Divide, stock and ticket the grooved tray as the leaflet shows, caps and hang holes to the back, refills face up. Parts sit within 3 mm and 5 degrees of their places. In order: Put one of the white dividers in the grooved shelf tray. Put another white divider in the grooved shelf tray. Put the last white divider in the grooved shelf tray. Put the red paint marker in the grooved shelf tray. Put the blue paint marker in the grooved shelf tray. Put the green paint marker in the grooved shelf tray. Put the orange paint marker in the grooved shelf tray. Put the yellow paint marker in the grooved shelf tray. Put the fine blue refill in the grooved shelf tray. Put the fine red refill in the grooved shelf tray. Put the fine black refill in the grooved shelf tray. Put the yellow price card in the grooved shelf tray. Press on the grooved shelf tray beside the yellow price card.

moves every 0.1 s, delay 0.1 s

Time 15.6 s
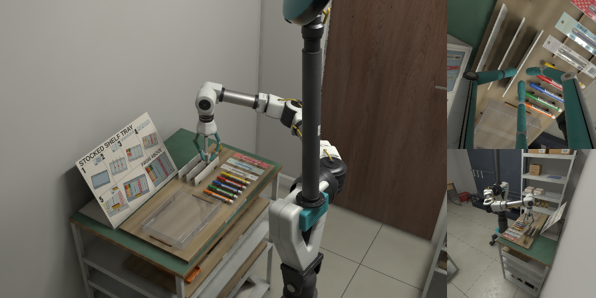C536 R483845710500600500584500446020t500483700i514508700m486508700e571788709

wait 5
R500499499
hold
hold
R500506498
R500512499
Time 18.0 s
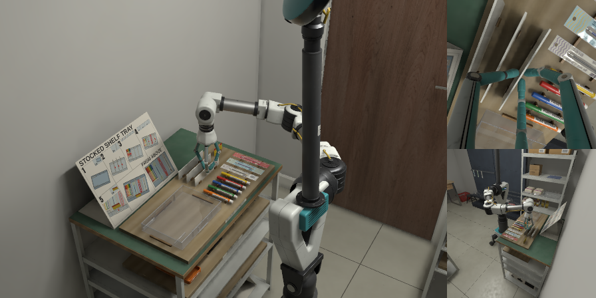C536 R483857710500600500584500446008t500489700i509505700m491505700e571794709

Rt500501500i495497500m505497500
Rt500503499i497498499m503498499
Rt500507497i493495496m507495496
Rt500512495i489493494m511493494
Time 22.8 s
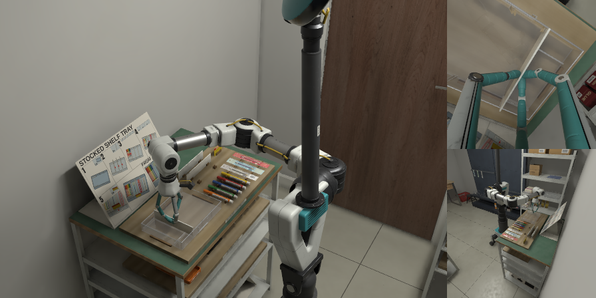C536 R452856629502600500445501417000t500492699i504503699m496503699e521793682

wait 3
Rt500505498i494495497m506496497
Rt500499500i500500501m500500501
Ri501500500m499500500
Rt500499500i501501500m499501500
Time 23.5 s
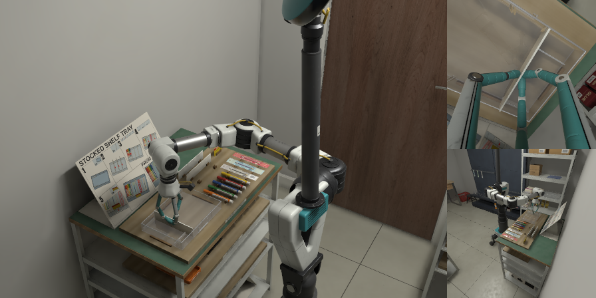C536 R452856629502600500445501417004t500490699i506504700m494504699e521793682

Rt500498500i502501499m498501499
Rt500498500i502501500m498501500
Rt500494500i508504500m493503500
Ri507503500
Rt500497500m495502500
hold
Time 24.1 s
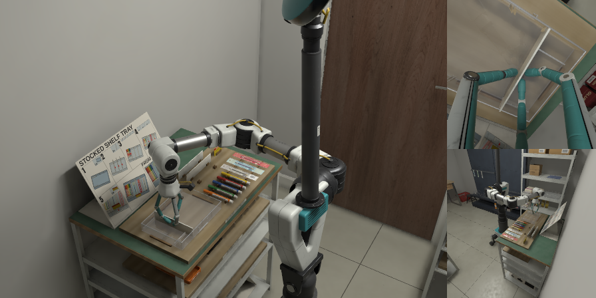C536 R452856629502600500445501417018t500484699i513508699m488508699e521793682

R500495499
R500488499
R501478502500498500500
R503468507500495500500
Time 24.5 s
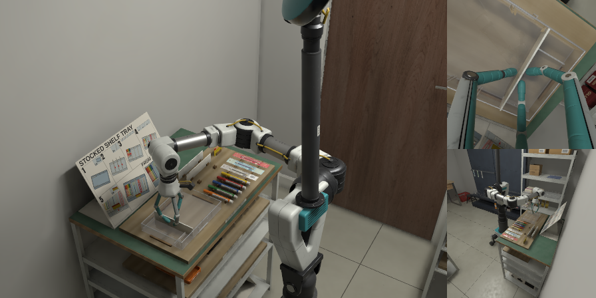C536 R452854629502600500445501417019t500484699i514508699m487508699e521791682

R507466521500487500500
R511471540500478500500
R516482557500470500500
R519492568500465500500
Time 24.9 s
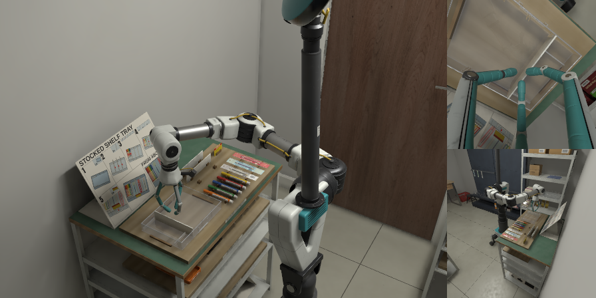C536 R454844638502600500461501408019t500484699i514508699m487508699e528787688

R520500572500462500500
R520504574500460500500
R520504574500459500500
R520504574501459500500
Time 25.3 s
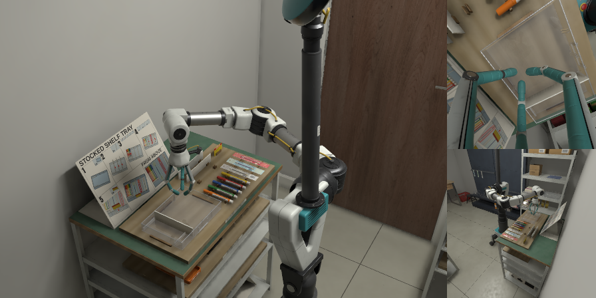C536 R461844667501600500511500401019t500484699i514508699m487508699e543788698

R520504574501460500500
R520504574501460500500
R520504574500460500500
R520504573500460500500
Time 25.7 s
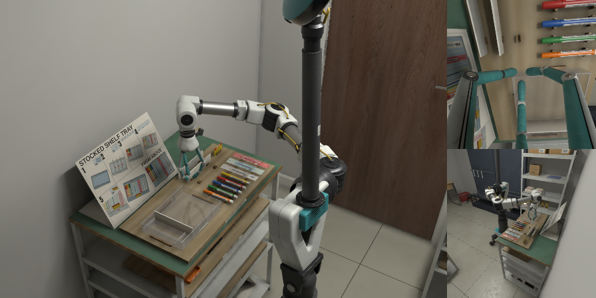C536 R468846694501600500556500417019t500484699i514508699m487508699e555788704

R519505565500464500500
R515507552501471500500
R510508535501480500500
R505508518501489500500
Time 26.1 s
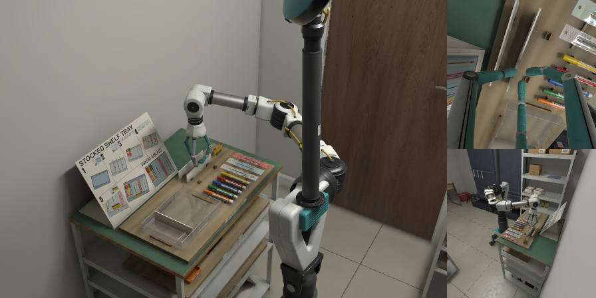C536 R473848712501600500581499441019t500484699i514508699m487508699e561789706

R502506506
hold
hold
hold
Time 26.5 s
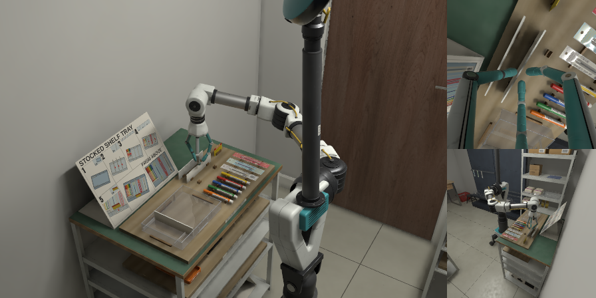C536 R474851716501600500584499446019t500484699i514508699m487508699e562789706

R500505498500499501500
R500511498
R500515499
R499513499
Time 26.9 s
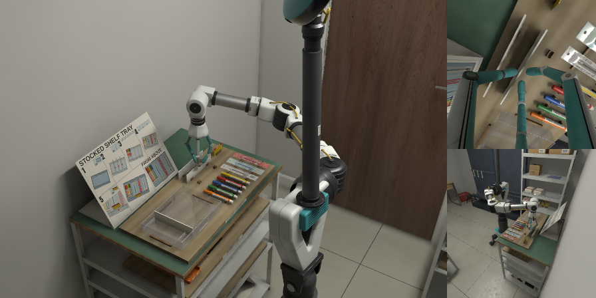C536 R474854716500600500585500447019t500484699i514508699m487508699e562791707

R500509499
R500504498
hold
hold
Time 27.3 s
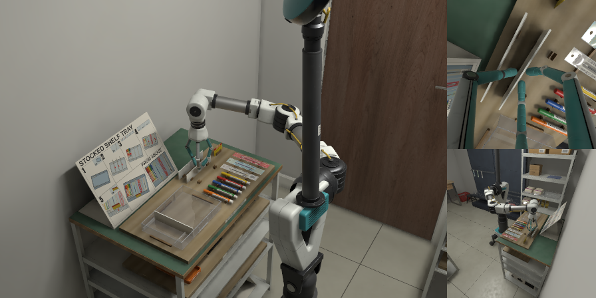C536 R474856716500600500585500447019t500484699i514508699m487508699e563792707

Rt500502500i498499500m501499500
Rt500504500i496498500m503498500
Rt500504500
Rt500504500i496498500m503498500
Rt500504500i496498500m503498500
Rt500504500i496498500m503498500
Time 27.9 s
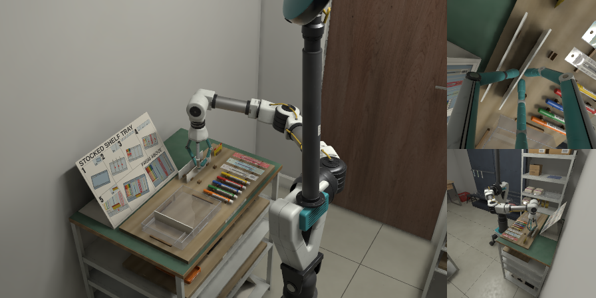C536 R474856716500600500585500447009t500489699i509505699m490506699e562792707

Rt500504500i496498500m503498500
Rt500499500i496497500m504498500
Ri496497500m499500500
Rt500503499i499498499m501499499
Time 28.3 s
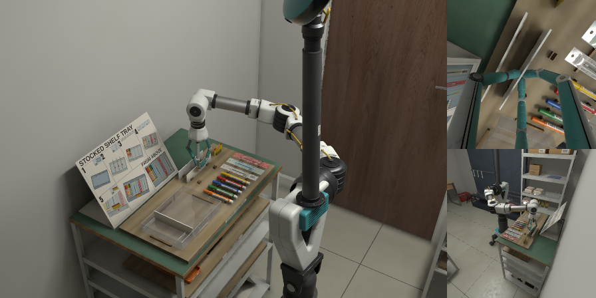C536 R474856716500600500585500447004t500490700i505504700m493504699e562792707

Rt500508498i494496497m506496498
Rt500512496i489493494m512493495
R501497498t500512496i487491494m513492495
R501491499
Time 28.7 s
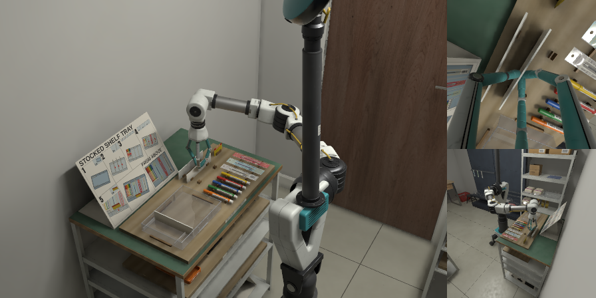C536 R474856716500600500585500447001t500492699i504504699m494504699e563792707

R500483498
R500475497501501500500
R499471493501504500500
R497473480500512500500
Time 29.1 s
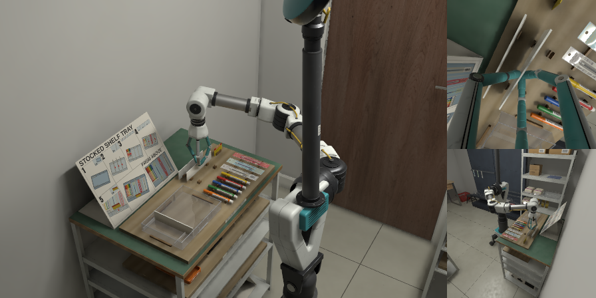C536 R474851715500600500584500446000t500492699i504504699m495504699e562789706

R494479464500521501500
R491487448500530501500
R489492439500536501500
R489494433499540501500
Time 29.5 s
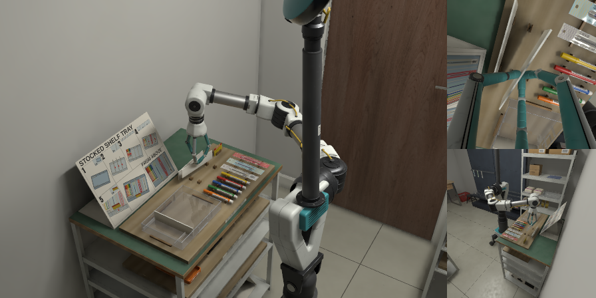C536 R471844700499600501563502422000t500492699i504504699m495504699e559788706

R488495432499541501500e481499493
R488495432499542501500
R488495431499541501500
R488496431499542502500
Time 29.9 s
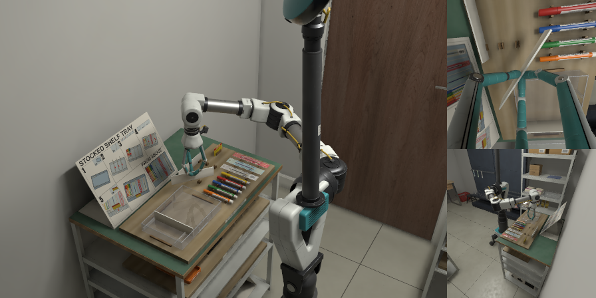C536 R467843677498600501519502402000t500492699i504504699m495504699e552787702

R488496432499542502500
R488496432499542502500
R489496434499540501500
R490499443499535501500i489491494
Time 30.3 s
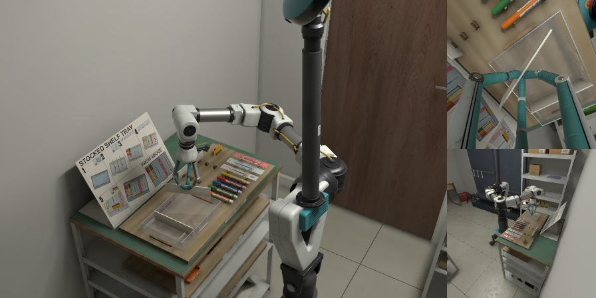C536 R463842657496600502475501403000t500492699i504504699m495504699e540786696

R493502455499527501500
R496505472499517501500
R498507486500509500500
R500505495500503500500
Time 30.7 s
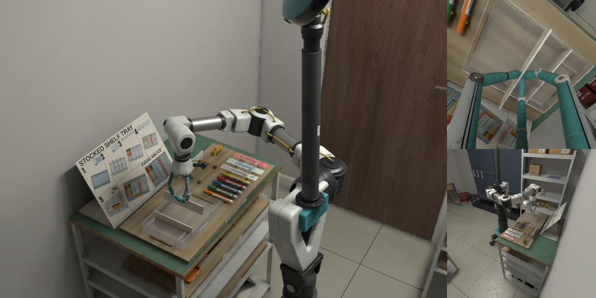C536 R461843642496600503447500415000t500492699i504504699m495504699e534787692

hold
hold
hold
R500500499501500500500
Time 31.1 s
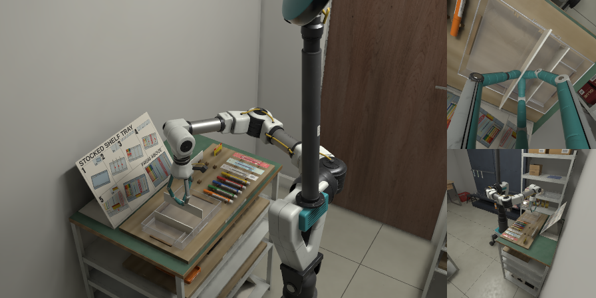C536 R461844642496600503446500416000t500492699i504504699m495504699e534787692

R499501499502499501500
R500504498i490490495
R500506498
R501507498
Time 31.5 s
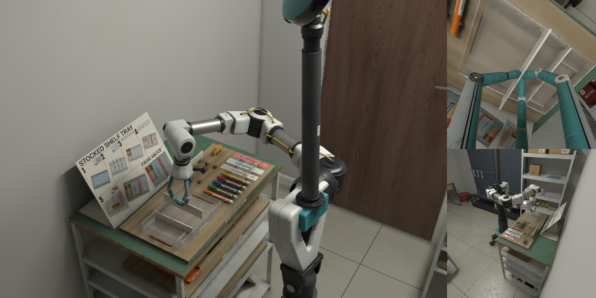C536 R461846642495600504447501415000t500492699i504503699m495504699e533788692

R501506498
R501507498500500499500
R500509499499500497500i488492494m511493495
R499513500498500497500
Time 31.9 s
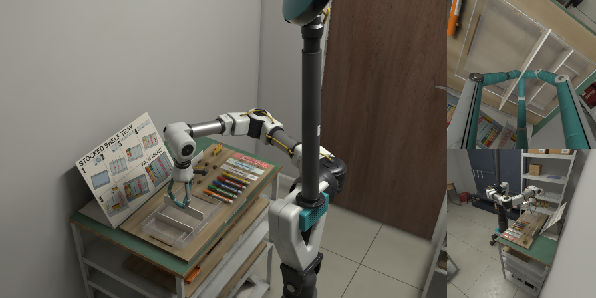C536 R461849642496600504447502415000t500492699i504503699m495504699e533789692

R498517500498500497500
R499517499
R500514499
R500509498
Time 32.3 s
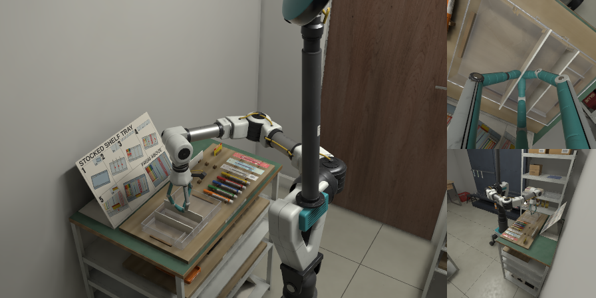C536 R460854642499600502447502415000t500492699i504504699m495504699e533792692

R500505498
R500502498
hold
hold
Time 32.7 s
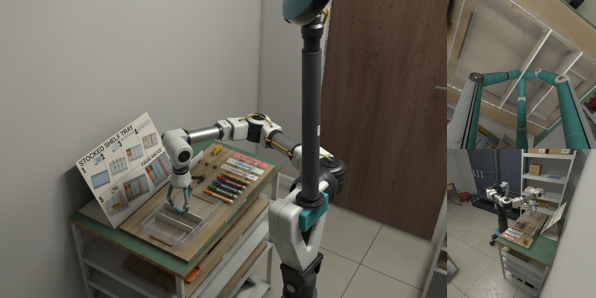C536 R460856642499600502447501415001t500492699i504504699m495504699e533793692

Rt500506498i494496497m506496497
Rt500500501i500500501m501500500
Rt500499500i501500500m499500500
Rt500498500i501500500m499500500
Rt500498499i502501499m498501500
R500499499t500498500i502501500m498501500
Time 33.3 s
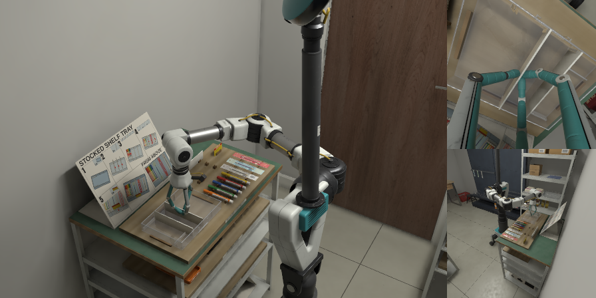C536 R460856642499600502447501415005t500489699i506505699m493505699e533793692

Rt500494500i508504500m494503500
Rt500495500m494503500
Ri506502500
hold
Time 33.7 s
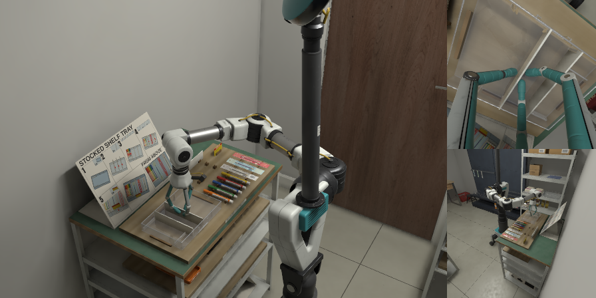C536 R460856642499600502447501415019t500484699i514508699m487508699e533793692

R500495499
R500488499
R500479499
R501473500500499500500
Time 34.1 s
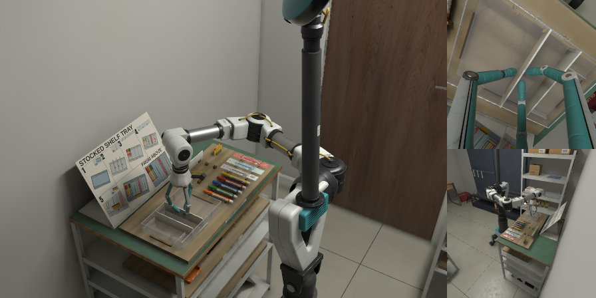C536 R460853642499600502447501415019t500484699i514508699m486508699e533792692

R501473511500493499500
R502479528500483499500
R503488546500473499500
R505496560500466500500
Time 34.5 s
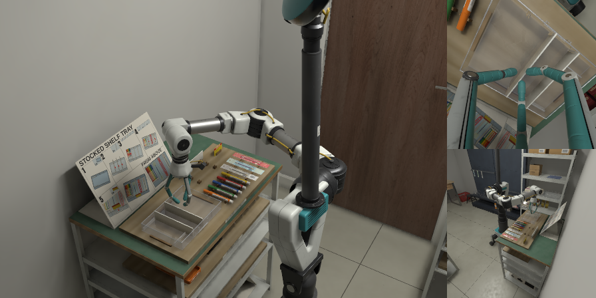C536 R461845653499600502467501406019t500484699i514508699m486508699e536788694

R505500568500461500500
R505502571500459500500
R505502571501458499500
R505502571501458499500
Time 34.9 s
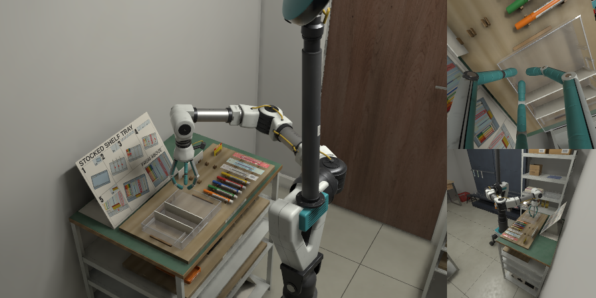C536 R462846675499600501508501400019t500484699i514508699m486508699e547788700

R505501571501458499500
R505501572500458500500
R505501571500459500500
R505502570501459500500
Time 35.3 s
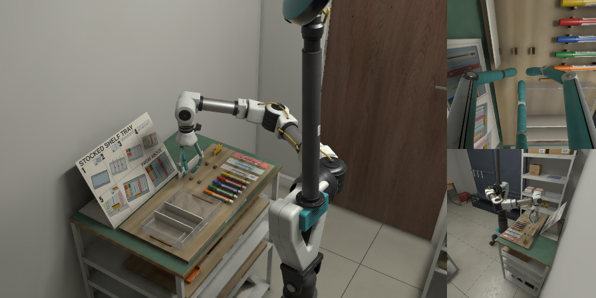C536 R464847700500600499555500416019t500484699i514508699m486508699e552788703

R505503562501463500500
R504505549501470500500
R503506533501479500500
R501507517
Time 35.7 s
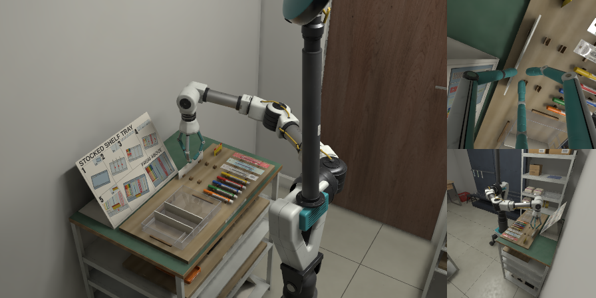C536 R465849719500600499582499443019t500484699i514508699m486508699e552788703

R501506506501495500500
hold
hold
R500499498
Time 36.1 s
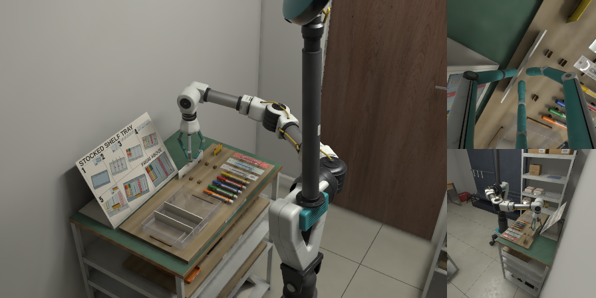C536 R465851721500600500584500446019t500484699i514508699m486508699e552788703

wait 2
R500505498
R500511499
R500515499
R500513499
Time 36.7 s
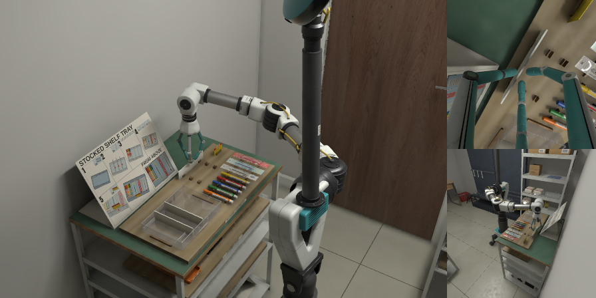C536 R465854721500600500584500446019t500484699i514508699m486508699e552790703

R500508498
hold
hold
hold
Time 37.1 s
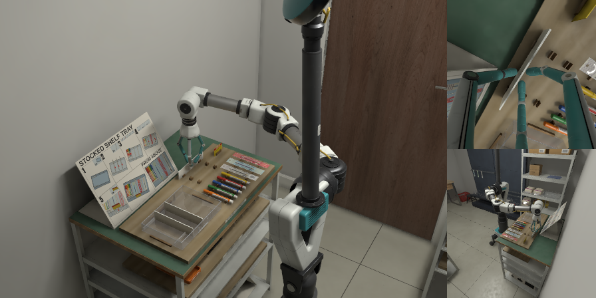C536 R465857721500600500584500446019t500484699i514508699m486508699e552791703

Rt500502500i498499500m501499500
Rt500504500i496498500m503498500
Rt500504500
Rt500504500i496498500m503498500
Rt500504500i496498500m503498500
